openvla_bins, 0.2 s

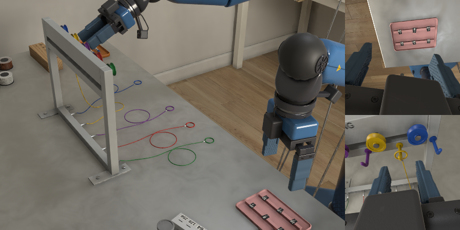R -220 -197 1225, -74 64 -18, -56 -46 69, 42. L 204 93 870, -1 84 55, -29 -53 80, 94. Camera 733, 1 -84 -55

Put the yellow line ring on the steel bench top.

127 129 127 128 128 128 115 128 128 128 128 128 128 255
